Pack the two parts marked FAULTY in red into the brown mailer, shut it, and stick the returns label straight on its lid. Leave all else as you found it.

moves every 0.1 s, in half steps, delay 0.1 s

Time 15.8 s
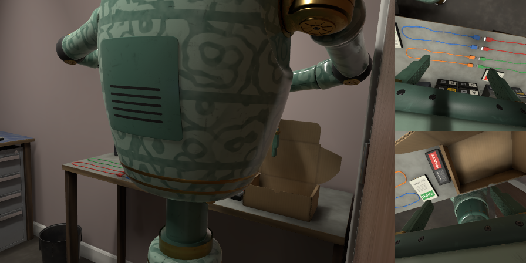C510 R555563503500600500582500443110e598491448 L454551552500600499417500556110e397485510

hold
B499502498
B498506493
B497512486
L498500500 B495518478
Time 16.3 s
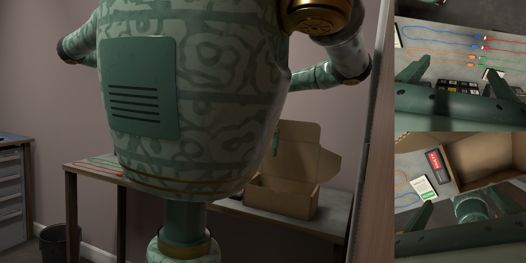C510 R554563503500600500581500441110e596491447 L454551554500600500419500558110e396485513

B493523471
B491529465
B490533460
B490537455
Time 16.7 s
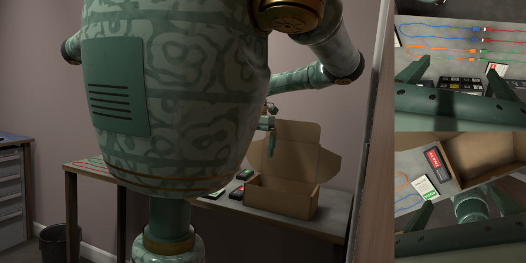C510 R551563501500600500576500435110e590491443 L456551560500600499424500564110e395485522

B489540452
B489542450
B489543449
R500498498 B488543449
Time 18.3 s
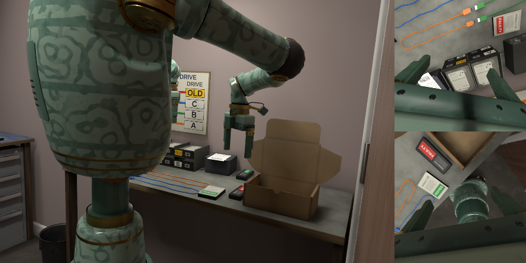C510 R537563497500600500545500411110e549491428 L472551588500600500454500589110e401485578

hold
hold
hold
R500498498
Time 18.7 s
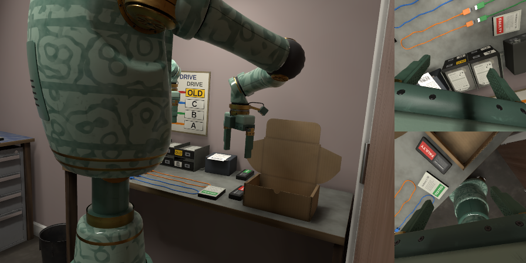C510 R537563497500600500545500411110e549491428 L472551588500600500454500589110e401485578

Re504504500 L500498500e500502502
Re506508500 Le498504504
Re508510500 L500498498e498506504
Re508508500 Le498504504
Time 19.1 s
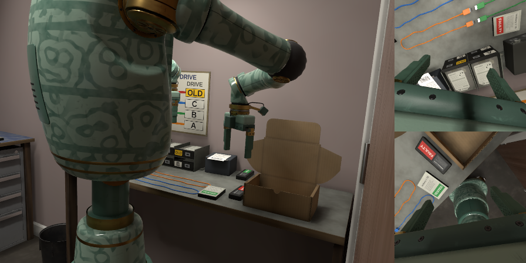C510 R537563497500600500545500411110e550493428 L472551588500600500454500589110e401486578

Re510510500 Le498506504
Re510512500 Le498506504
R500498500e512514500 L498498500e498508504
Re512516500 Le498508504
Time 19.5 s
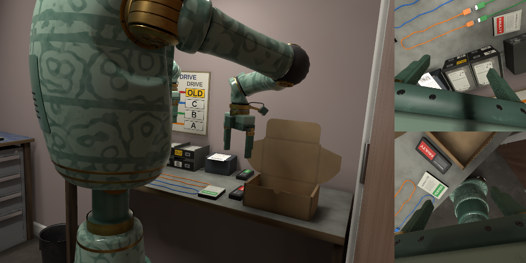C510 R537563497500600500545500411110e552494428 L472551588500600500454500589110e401487579

Re514518500 Le498510504
Re514518502 Le498508504
Re514518502 Le500508502
Re514518502 Le500506502
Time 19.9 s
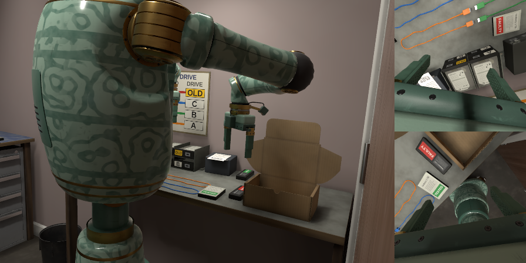C510 R537563497500600500545500411110e554498428 L472551588500600500454500589110e400488580

Re514520502 Le500506500
Re514520504 Le500504500
Re514520504 Le500504498
Re514520504 Le500504496
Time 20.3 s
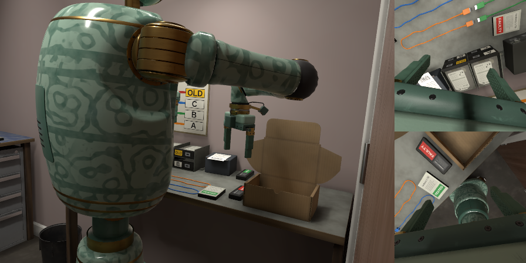C510 R537563497500600500545500411110e558503428 L472551588500600500454500589110e400490580

Re514520504 L498500498e500502496
R500500498e512520504 Le500502494
Re512518504 Le500504494
Re512518506 Le502506492
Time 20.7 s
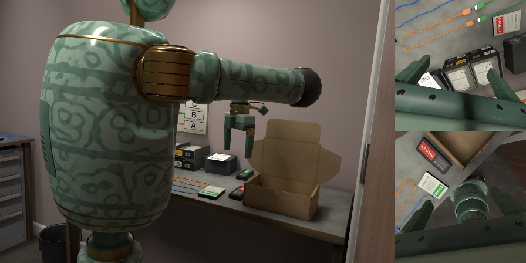C510 R537563497500600500545500411110e560506429 L472551588500600500454500589110e400490579

Re512518506 Le502506492
Re510518506 Le502506492
Re508516506 Le502508492
Re508514506 Le502508494
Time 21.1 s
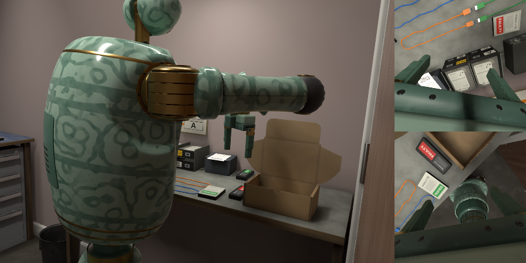C510 R537563497500600500545500410110e563510430 L472550588500600500454500589110e400491577

Re506512504 L498502500e502508494
R500502498e506510504 Le502506494
Re506510502
L500500498
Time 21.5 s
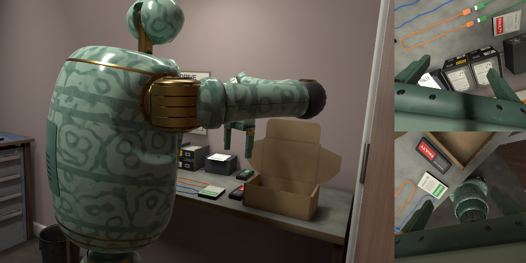C510 R537563497500600500545500411110e564513430 L471551588500600500454500589110e400492576

Re502504504 Le502504498
R498500500
L500502500
hold
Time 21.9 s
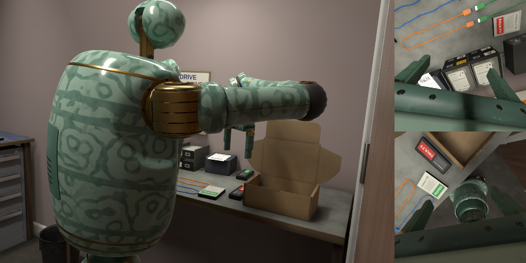C510 R537563497500600500545500410110e565514431 L472551588500600500454500589110e400493575

hold
hold
R500502500500500500460 L498502500500502500474
R502504506500496498460 L488508504500508500500
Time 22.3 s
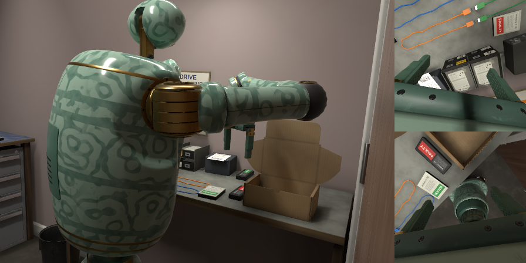C510 R537563497500600500545500411110e565514431 L472551588500600500454500589110e400493575

R506510512500490496462 L476516512500516498500
R510516524500484492500 L458530524500530494500
R512524534502478490500 L440540532500542492500
R514526540502474490500 L430548537500550490500
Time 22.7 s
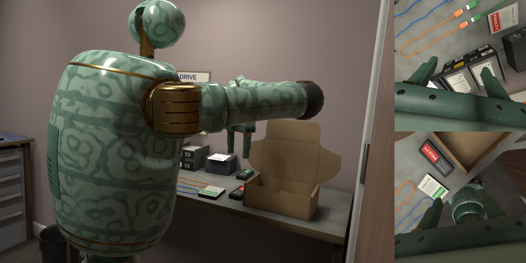C510 R539567501505600501554498416062e563514435 L464557593504600499473502596084e393496571

R518530540502472488500 L426552539500552490500
R520530542502472488500 L424554541500554492500
R518530544502472488500 L424554541500554492500
R516528544502472488500 L424552541500554490500
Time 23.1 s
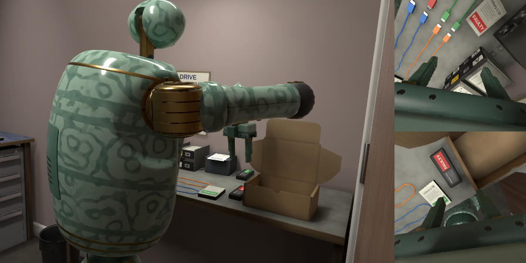C510 R542572509512599502568494427060e561514439 L450567600509599496507503600084e385499566

R516528544504472488500 L424552539500554490500
R516528542504474488500 L428550537502554492500
R516526538502476490500 L434546535502548492500
R512518530502482492500 L448534526500536494500
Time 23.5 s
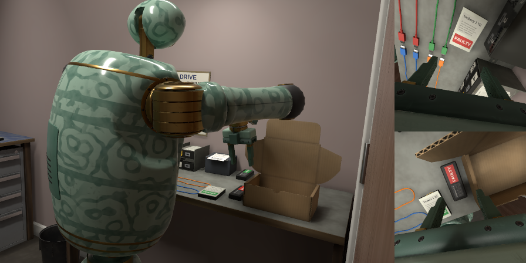C510 R546578518519598507580489441060e558516446 L435578608514599491544502590084e379504562

R508512518502488494500 L464522516500524496500
R504506508 L484510508502514498500
hold
hold
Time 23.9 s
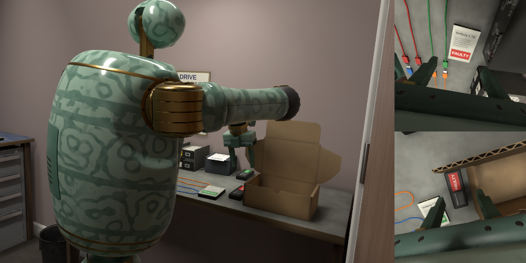C510 R548581522522597509584486447060e556517449 L429582611516598489558500582084e378507562

hold
hold
R496510500 L498512500500500500495
R492522500e498522502 L498526502e502514506
R492544500 L500546504e506520512
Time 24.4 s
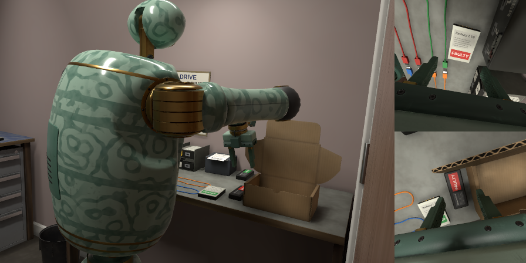C510 R547581522522597509584486447060e556518449 L429583611516598489557500582079e378508562

R492560500 L500562504e512522518
R496574498 L500572504e516520520
R500576498 L500572504e516520520
R502568498 L500566502e516516518
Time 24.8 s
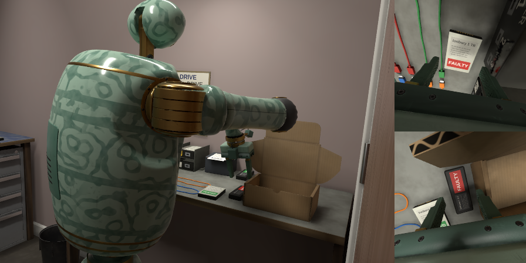C510 R546593522522597509584486447060e555526449 L429595613516598489558500582079e381512565

R502554498e494526502 L498554500e514514516
R502536496e496510502 L498536498e510510510
R502518498e498498502 L500518498e504506506
R500508498
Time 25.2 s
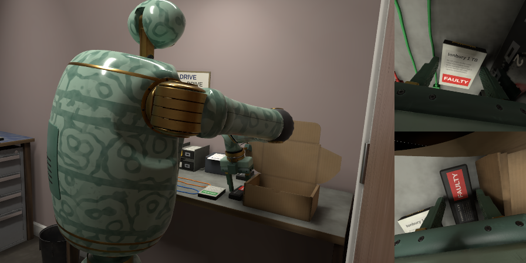C510 R547605521522597509584486447060e553532450 L429607613516598489557500582079e384515569

L498502500
hold
hold
R500500500500500500460 L500502500500500500460
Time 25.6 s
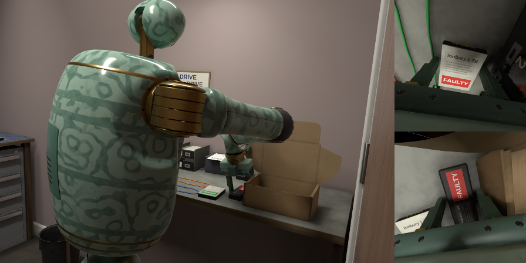C510 R547606521521597509584486447060e553532450 L429607613515598489557500582079e384515569

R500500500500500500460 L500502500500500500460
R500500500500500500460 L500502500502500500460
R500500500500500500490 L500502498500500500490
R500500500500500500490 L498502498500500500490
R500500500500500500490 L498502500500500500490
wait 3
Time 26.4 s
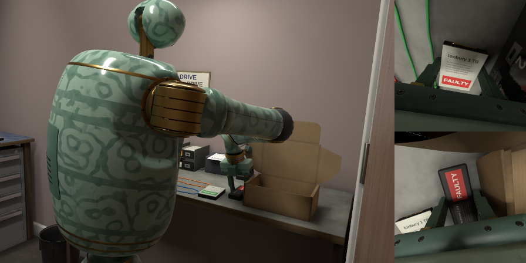C510 R547606521521597509584486447049e553532450 L429607613515598489557501582069e384515569

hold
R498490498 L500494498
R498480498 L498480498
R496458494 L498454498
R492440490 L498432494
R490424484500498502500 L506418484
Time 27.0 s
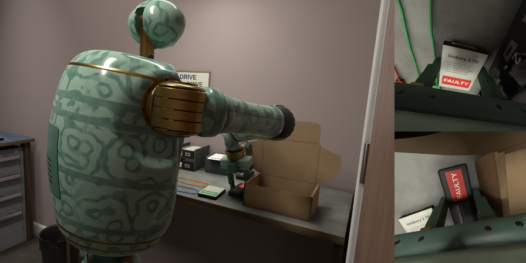C510 R546602521521597509584486447049e554529450 L428603613515598489557501582069e383514567

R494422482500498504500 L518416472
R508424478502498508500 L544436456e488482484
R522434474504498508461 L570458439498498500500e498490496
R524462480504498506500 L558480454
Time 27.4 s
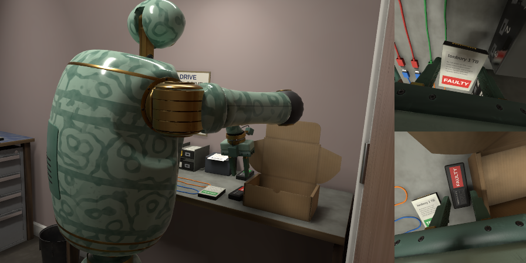C510 R546586518519598511585489448039e558519445 L432588607515598489557500582069e379509563

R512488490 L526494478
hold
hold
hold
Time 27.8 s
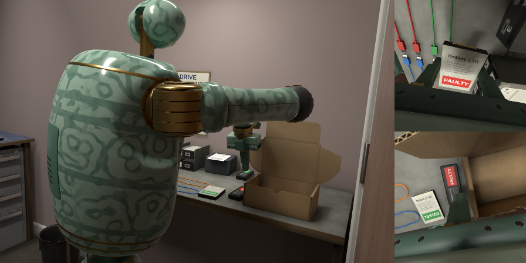C510 R549581515516598513586493449000e561517440 L440586601515598488557501582069e379508563

R500500500500500500540
R496500508498504498540
R490504518498508494540
R486518526496510492529
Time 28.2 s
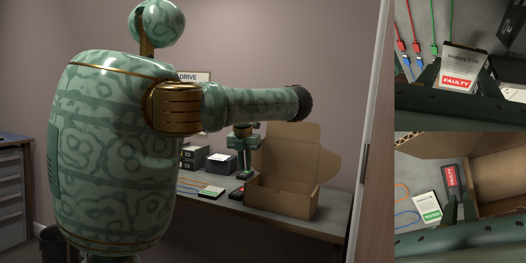C510 R548582516517598511585491447040e559516443 L440586601515598488557501582069e379508563

R488534526496510492500
R492554516
R498568504500502498500
R502572498
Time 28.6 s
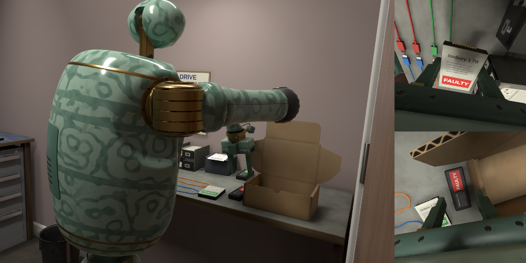C510 R546589521522597508581486443057e555520449 L440586601515598488557501582069e379508563

R502566498
R502554498502500502500
R500540498504498506500
R498526498508498510500e510534478
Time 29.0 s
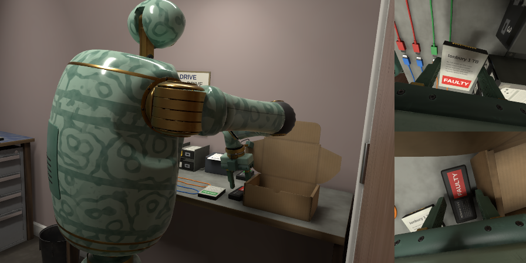C510 R547602520522597508581487443057e554528450 L440586601515598488557501582069e379508563

R496514500510496512500
R496508502508498510500
R496504502506498508500
hold
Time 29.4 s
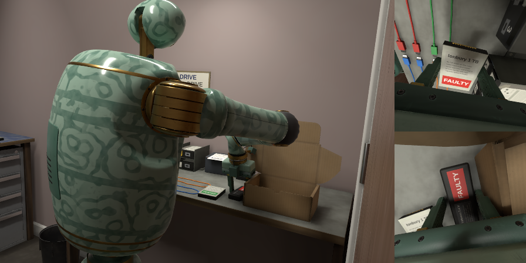C510 R546607520514598514583496444057e556534446 L440586601515598488557501582069e379508563

hold
hold
R498498498500500500460
R498498498500500500460
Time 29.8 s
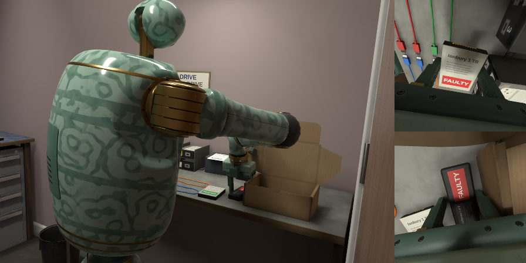C510 R546607521512598515583498444057e556534445 L440586601515598488557501582069e379508563

R500498500500500500490
R500498500500500500490
R500498500500500500490
hold
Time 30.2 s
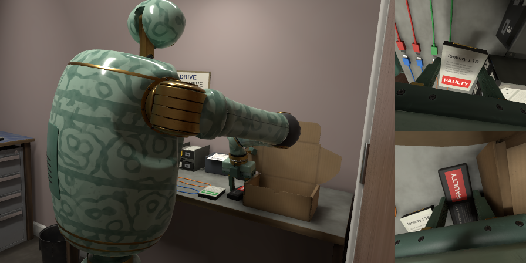C510 R546607521512598515583498444048e556534445 L440586601515598488557501582069e379508563

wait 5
R498498498
hold
hold
hold
R500490498 L510496490
R498480498 L524496480
R498462496 L542494466
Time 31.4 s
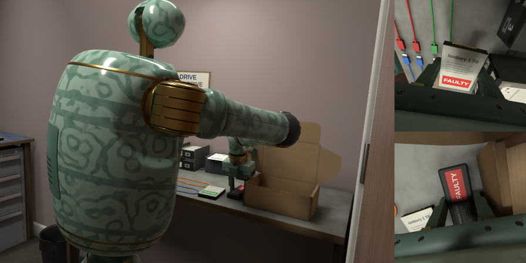C510 R546605520512598515583498445048e557533445 L442585600515598488557501582069e380508564

R496446494500498500500 L558494456500498500500
R492432490 L570492447
R494424488500496500500 L572494443
R500422482500496502500 L574494441500498498500e530516530
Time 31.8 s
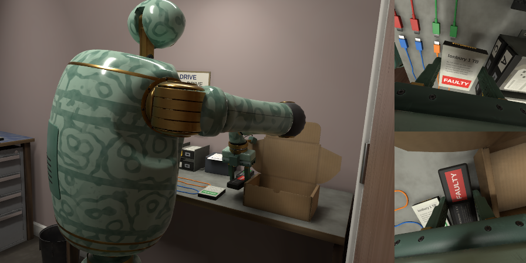C510 R545594519512598516584498445048e558527444 L454585591515598489556501583069e383508567

R512426478500494502500 L574492441e532522532
R534442472500494502500 L574490441
R556462466500494502500 L574492441
R570484463e524498448 L576494443500498500500
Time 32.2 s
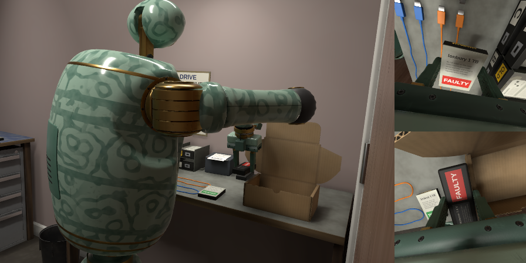C510 R549581514510598516586499449048e562518438 L469583579516598489555500584069e390511573

R574498463 L576494443
R566508469500500500500 L574492443500498498500
R554508478 L572492443500498498500
R534506486 L570492445
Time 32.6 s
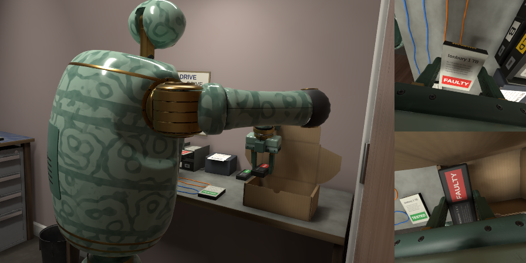C510 R563581507509598517587500450048e566518428 L485583567516598490554500584069e403518582

R518502492 L566494449
L550494462498498498500
R502498498 L532496474
L514496486
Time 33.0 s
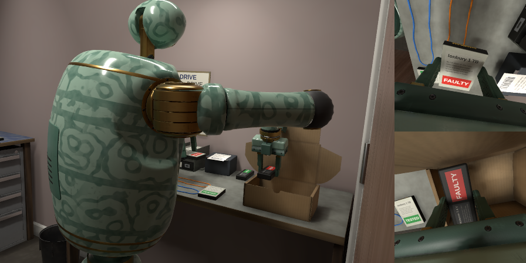C510 R567582506510598517587500450048e567518426 L497582558516598489553501585069e419526587

hold
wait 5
L498496498
hold
hold
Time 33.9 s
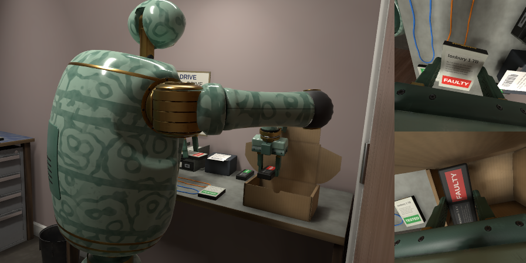C510 R567582506510598517587500450048e567518426 L498582557516598489553501585069e421527588

hold
R498508500
R498522500
R498546498
R498564498
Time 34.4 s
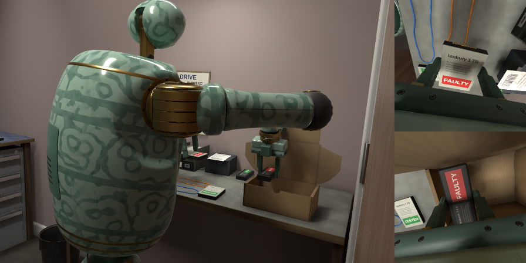C510 R567584506510598516587500450048e567520426 L498581557517598489553501585069e421527588

R498576498
R498576500
R498562500
R498544498
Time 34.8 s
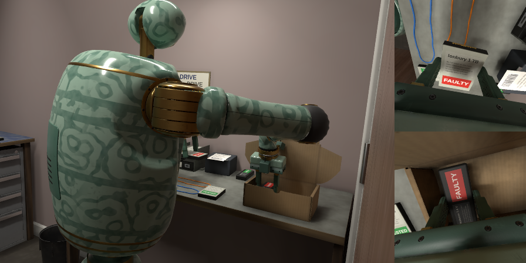C510 R567599506510598516587500450048e566528427 L498581557516598489553501585069e421527588

R500524498
R500512498
R498504500
R498502498
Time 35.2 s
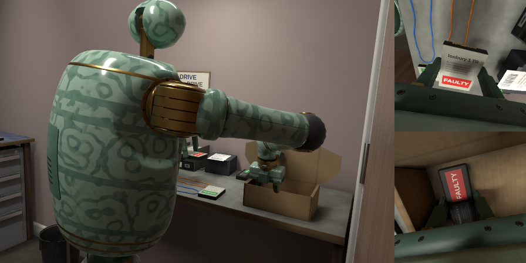C510 R567606506510598517587500450048e565532428 L498581557517598489553501585069e421527588

hold
hold
R500498500500500500500
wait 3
R498498498500500500510 L500498498
R498498498500500500507 L504498494
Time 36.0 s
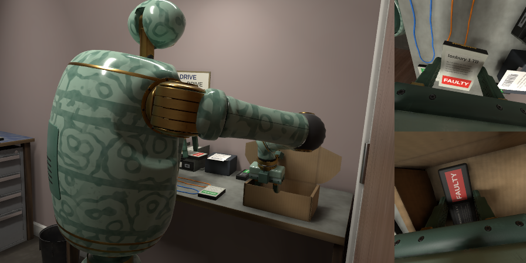C510 R567606506510598516587499450048e565532428 L498581557517598489553501585069e421527588

R500494498 L518498480
R500488498 L536496462
R500466498 L560494440502498500500
R500440498500502500500 L575494425
